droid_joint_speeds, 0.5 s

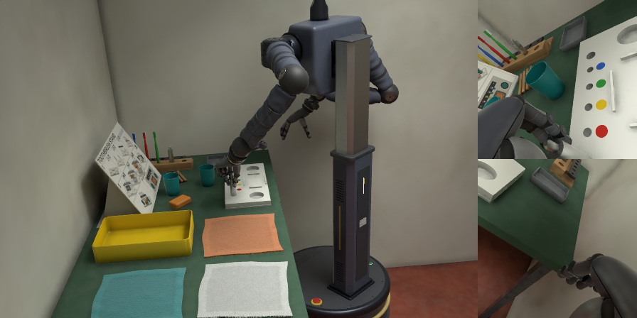R joints -21 29 -40 132 4 -60 4, 249 -60 74, 0 0 -100, 71 70 0, 96, tips 15 -12 123, 21 106 124, 4 106 125, -13 107 122, -28 104 102. L joints 91 147 -146 112 -36 19 73, 94 467 79, 9 0 -100, -98 17 -9, 10, tips 20 -32 124, 25 -60 127, 6 -53 124, -10 -43 56, -22 -42 51. Torso joints 829. Base. Camera -1300 1572 906, 71 -59 -38, -66 -75 -7

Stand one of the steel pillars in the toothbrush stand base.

[0.01, -0.01, 0.00, 0.00, 0.00, -0.01, 0.00, 0.00, 0.000, 0.000, 0.000, 0.000, 0.000, 0.000, 0.000, 0.000, 0.000, 0.000, 0.000, 0.000, 0.000, 0.000, 0.000, 0.00, -0.01, 0.00, -0.01, 0.01, 0.01, 0.00, 1.00, -0.001, -0.002, -0.001, 0.002, -0.014, 0.011, -0.001, 0.008, -0.006, 0.000, 0.000, 0.000, 0.000, 0.000, 0.000, -0.017, 0.000, 0.000, 0.000]
